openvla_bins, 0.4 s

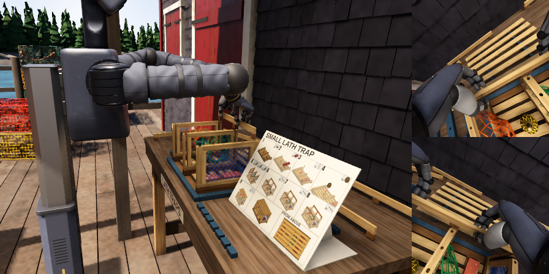R 151 -63 1321, -7 87 49, 93 -11 34, 4, tips 15 36 124, 24 55 125, 5 54 125, -10 43 56, -22 42 51. L 95 -105 1466, -16 98 15, -92 -9 -38, 26, tips 15 -26 124, 24 -67 125, 6 -67 125, -10 -40 66, -22 -39 59. Base. Camera 545, 2 -96 -27

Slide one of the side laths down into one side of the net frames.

128 128 128 128 128 128 0 128 128 128 128 128 128 128 128 128 128 128 128 128 128 128 128 128 128 128 128 128 47 128 125 128 128 131 128 128 132 128 128 128 128 128 128 128 128 128 128
